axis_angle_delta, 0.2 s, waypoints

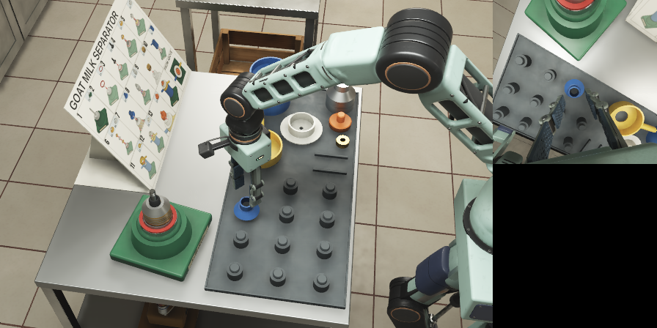R 532 -78 953, 0 0 -100, 71 -71 0, 48. Base. Camera 391 713 2028, 11 -62 -78, -99 -16 -2

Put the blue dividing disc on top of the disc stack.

position: 0.1 0.1 -1.0
base: 0.0 0.0 0.0
